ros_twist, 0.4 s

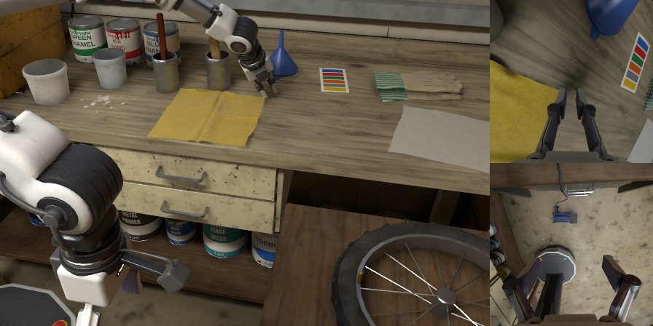R 680 -247 119, 0 0 -100, 0 -100 0, 96. L 727 589 29, 24 45 -86, 81 39 43, 16. Camera 910 -545 619, -17 79 -59, 98 21 0

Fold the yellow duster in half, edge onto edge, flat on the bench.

right_twist: {linear: {x: 0.000, y: 0.000, z: 0.000}, angular: {x: 0.00, y: 0.00, z: 0.00}}
right_gripper: {position: 0.096}
left_twist: {linear: {x: -0.070, y: -0.098, z: 0.079}, angular: {x: -0.14, y: 0.19, z: -0.17}}
left_gripper: {position: 0.023}
